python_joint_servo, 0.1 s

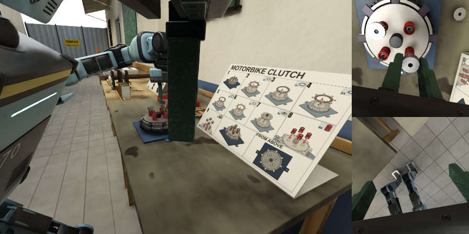R joints 159 65 -90 111 -61 114 -107, 399 -338 253, 0 0 -100, -35 -94 0, 110. L joints 136 48 -87 107 103 -100 149, 488 235 129, -1 0 -100, 100 -2 -1, 23. Torso joints 336. Base. Camera 389 -398 307, 21 91 -36, 98 -22 1
right.servo_j([2.776, 1.128, -1.574, 1.937, -1.072, 1.998, -1.861])
right.gripper.move(0.110)
left.servo_j([2.372, 0.846, -1.525, 1.866, 1.800, -1.745, 2.599])
left.gripper.move(0.023)
torso.move(0.336)
base.move(0.000, 0.000, 0.000)

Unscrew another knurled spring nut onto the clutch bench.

right.servo_j([2.774, 1.127, -1.575, 1.939, -1.073, 1.996, -1.860])
left.servo_j([2.380, 0.925, -1.524, 1.859, 1.794, -1.769, 2.357])
left.gripper.move(0.010)
